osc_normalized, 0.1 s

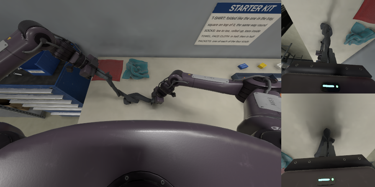R 395 -93 49, 0 29 -96, -100 0 0, 4. L 444 199 281, 0 -54 -84, 100 2 -1, 4. Base. Head 0 63. Camera 119 1 713, 45 0 -89, 0 -100 0

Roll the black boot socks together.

[-0.003, -0.048, 0.001, -0.022, 0.001, 0.001, 0.90, -0.001, 0.001, 0.085, -0.070, 0.001, 0.000, 0.88, 0.000, 0.000, 0.000, 0.000, 0.000]
